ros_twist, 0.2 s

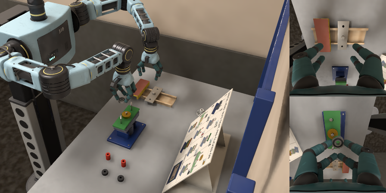R 433 16 202, 0 0 -100, -100 0 0, 25, tips 19 -20 130, 19 21 131, -19 6 127, -19 -8 127. L 433 288 150, 0 0 -100, 100 -1 0, 70, tips 19 43 131, 19 -43 131, -19 -43 131, -19 43 131. Base. Camera 942 -877 1035, -32 71 -63, 90 43 1

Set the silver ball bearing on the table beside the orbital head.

right_twist: {linear: {x: -0.213, y: 0.001, z: 0.005}, angular: {x: 0.00, y: 0.00, z: 0.00}}
right_gripper: {position: 0.010}
right_thumb: {thumb_x: 0.000, thumb_y: 0.000, thumb_z: 0.000}
right_index: {index_x: 0.000, index_y: 0.000, index_z: 0.000}
right_middle: {middle_x: 0.000, middle_y: 0.000, middle_z: 0.000}
right_ring: {ring_x: 0.000, ring_y: 0.000, ring_z: 0.000}
left_twist: {linear: {x: 0.000, y: 0.000, z: 0.000}, angular: {x: 0.00, y: 0.00, z: 0.00}}
left_gripper: {position: 0.070}
left_thumb: {thumb_x: 0.000, thumb_y: 0.000, thumb_z: 0.000}
left_index: {index_x: 0.000, index_y: 0.000, index_z: 0.000}
left_middle: {middle_x: 0.000, middle_y: 0.000, middle_z: 0.000}
left_ring: {ring_x: 0.000, ring_y: 0.000, ring_z: 0.000}
cmd_vel: {linear: {x: 0.000, y: 0.000}, angular: {z: 0.00}}
